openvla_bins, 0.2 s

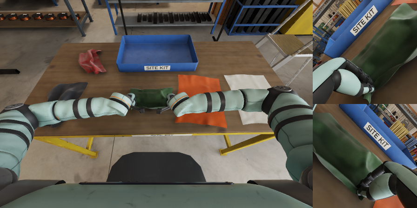R 65 9 630, -6 51 86, -2 -86 51, 0, tips 13 36 104, 18 42 105, 6 40 104. L -119 7 630, 3 51 86, 2 86 -51, 0, tips 13 -33 105, 18 -44 106, 4 -37 104. Base. Head 0 55. Camera 557, 0 -52 -86

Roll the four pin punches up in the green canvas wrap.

128 127 129 128 128 128 0 128 128 128 128 128 128 128 128 128 128 127 128 128 128 128 0 128 128 128 128 128 128 128 128 128 128 128 128 128 128
